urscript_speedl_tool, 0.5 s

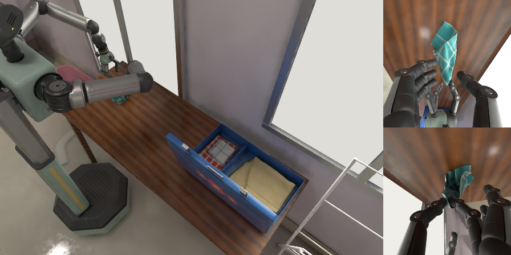R -407 1309 1315, -32 85 41, -79 -1 -61, 0, tips 0 -8 146, 23 78 145, 0 8 148, -23 77 145. L -500 1250 1371, 17 98 -13, 60 0 80, 39, tips 0 29 145, 23 -28 146, 0 -28 146, -23 -28 146. Base. Camera 1452, 0 80 60, 100 0 0

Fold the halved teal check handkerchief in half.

speedl(in_tool([0.034, -0.033, -0.024, -0.06, 0.36, -0.16]), a=5) # right
rq_move(255) # right
set_thumb([0.000, 0.000, 0.000]) # right
set_index([0.000, 0.000, 0.000]) # right
set_middle([0.000, 0.000, 0.000]) # right
set_ring([0.000, 0.000, 0.000]) # right
speedl(in_tool([0.080, -0.020, -0.030, 0.00, 0.05, 0.06]), a=5) # left
rq_move(156) # left
set_thumb([0.000, 0.000, 0.000]) # left
set_index([0.000, 0.000, 0.000]) # left
set_middle([0.000, 0.000, 0.000]) # left
set_ring([0.000, -0.002, 0.000]) # left
set_base([0.000, 0.000, 0.000])
